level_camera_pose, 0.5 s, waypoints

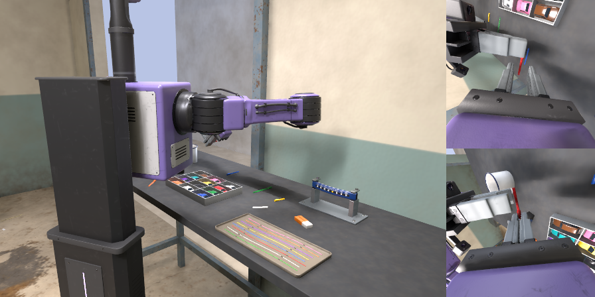R -64 295 1303, -51 71 49, 51 71 -49, 6. L -49 288 1349, 51 71 -48, -51 70 49, 30. Base. Camera 434, 0 24 97, 100 0 0
R484574576449571549551571451006 L488572587551571452449570549030 B500500500

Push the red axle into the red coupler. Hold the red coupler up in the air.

R504592558481596519570526433000 L440577584521596480431529566030
